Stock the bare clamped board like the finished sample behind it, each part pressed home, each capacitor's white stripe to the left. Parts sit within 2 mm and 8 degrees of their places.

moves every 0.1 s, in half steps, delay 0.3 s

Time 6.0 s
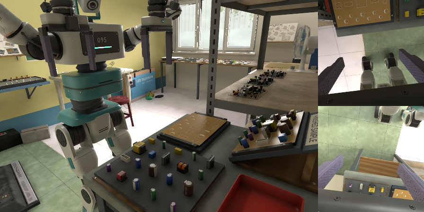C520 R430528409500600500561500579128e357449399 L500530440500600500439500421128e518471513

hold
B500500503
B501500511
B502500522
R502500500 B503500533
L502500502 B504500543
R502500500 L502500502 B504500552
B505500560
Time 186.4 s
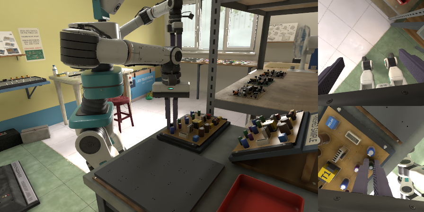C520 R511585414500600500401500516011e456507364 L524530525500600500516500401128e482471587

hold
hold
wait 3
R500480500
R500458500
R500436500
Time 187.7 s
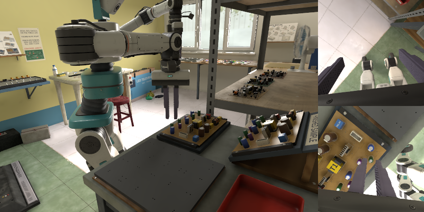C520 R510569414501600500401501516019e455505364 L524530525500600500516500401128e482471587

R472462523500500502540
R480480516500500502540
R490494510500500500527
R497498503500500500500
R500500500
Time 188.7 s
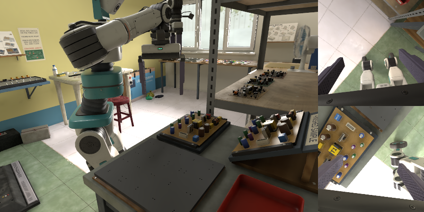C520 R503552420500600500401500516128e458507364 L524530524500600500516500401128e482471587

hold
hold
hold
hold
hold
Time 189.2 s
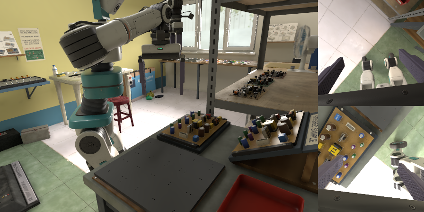C520 R503553420500600500401500516128e458507364 L524530525500600500516500401128e482471587

hold
hold
hold
hold
hold
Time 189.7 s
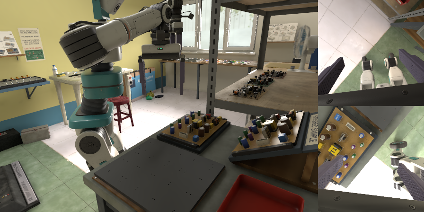C520 R503553420500600500401500516128e458507364 L524530525500600500516500401128e482471587

done
